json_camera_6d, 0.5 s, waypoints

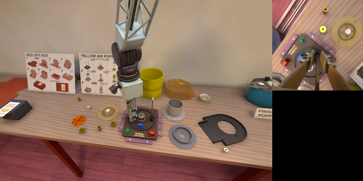R -24 130 649, 3 78 62, -37 -57 74, 24. Base. Camera 545, -3 -78 -62
{"arm": {"position": [-0.024, 0.130, 0.649], "rotation": [-0.928, 0.254, -0.274, -0.372, -0.565, 0.736], "gripper": 0.024}, "base": [0.000, 0.000, 0.000]}

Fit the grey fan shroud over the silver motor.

{"arm": {"position": [-0.027, 0.058, 0.596], "rotation": [-0.925, 0.258, -0.280, -0.380, -0.566, 0.732], "gripper": 0.024}, "base": [0.000, 0.000, 0.000]}
